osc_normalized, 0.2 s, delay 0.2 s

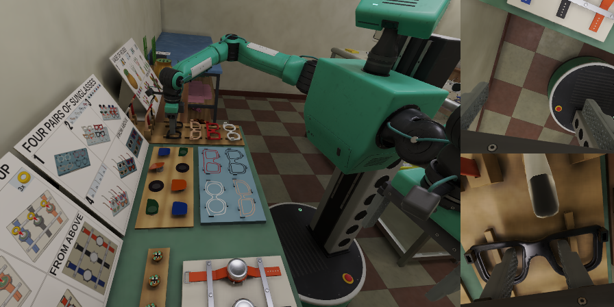R 616 -345 14, 0 -1 -100, -23 -97 1, 48. L 367 446 223, 0 0 -100, 0 -100 0, 110. Base. Camera 710 564 524, -31 -77 -57, -95 30 11

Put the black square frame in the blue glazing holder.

[-0.005, 0.008, 0.032, 0.000, 0.000, 0.000, 0.51, 0.000, 0.000, 0.000, 0.000, 0.000, 0.000, -1.00, 0.000, 0.000, 0.000]
